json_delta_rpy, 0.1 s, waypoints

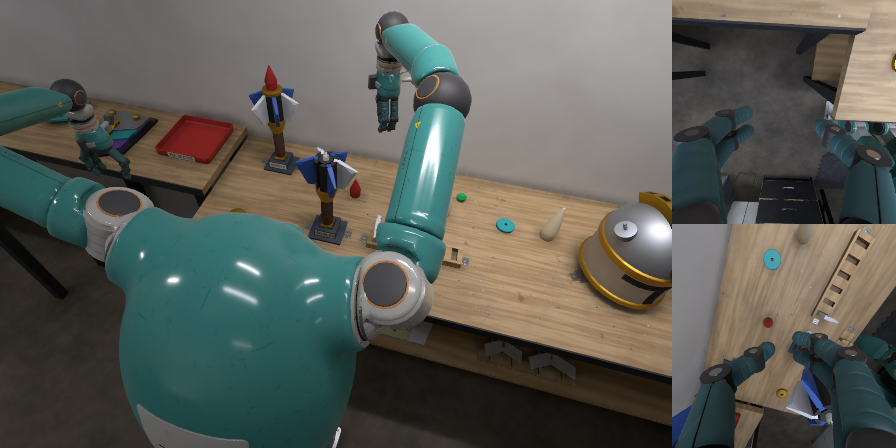R 595 -110 315, -3 -1 -100, -89 -45 3, 19, tips 0 -19 146, 12 17 147, -12 17 147. L 333 574 198, 1 0 -100, 0 -100 0, 68, tips 0 43 146, 12 -42 147, -12 -42 147. Base. Camera -277 -239 948, 62 18 -77, 28 -96 0

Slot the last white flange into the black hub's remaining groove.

{"right": {"position": {"x": -95.9, "y": -28.3, "z": -100.0}, "rotation": {"roll": 0.5, "pitch": -0.5, "yaw": 45.4}, "grip": 0.14, "thumb": {"thumb_x": 0.0, "thumb_y": -0.1, "thumb_z": 0.0}, "index": {"index_x": 0.0, "index_y": 0.1, "index_z": 0.0}, "middle": {"middle_x": 0.0, "middle_y": -0.2, "middle_z": 0.0}}, "left": {"position": {"x": 0.5, "y": -0.6, "z": -0.9}, "rotation": {"roll": -0.2, "pitch": 0.7, "yaw": -0.1}, "thumb": {"thumb_x": 0.0, "thumb_y": 0.4, "thumb_z": 0.0}, "index": {"index_x": 0.0, "index_y": -0.4, "index_z": 0.3}, "middle": {"middle_x": 0.0, "middle_y": -0.4, "middle_z": 0.4}}, "base": {"forward": -0.6, "left": -0.2, "turn_left": 0.0}}
